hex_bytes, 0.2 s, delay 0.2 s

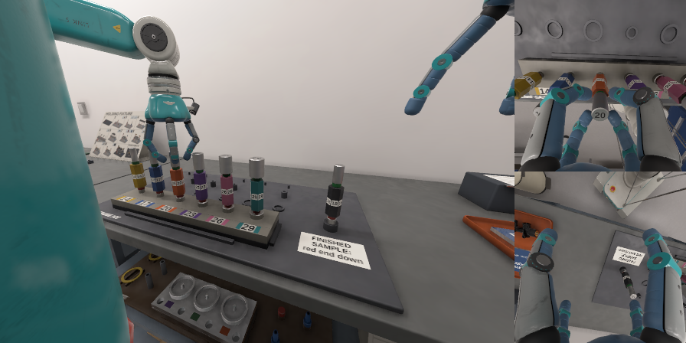R 231 -13 160, 0 100 0, -64 0 77, 126, tips 0 -73 123, 72 0 123, 0 72 123, -72 0 123. L -187 84 379, 0 100 -1, 89 1 45, 33, tips 0 24 123, 23 0 122, 0 -23 123, -23 0 123. Base. Head 50 18. Camera 1081, 0 30 95, 100 0 0

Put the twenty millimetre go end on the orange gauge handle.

8008008008008008000008008008008008008008008008008008008007EE7F06B9800800800A76800800800800800800800800800800800800800800800800800
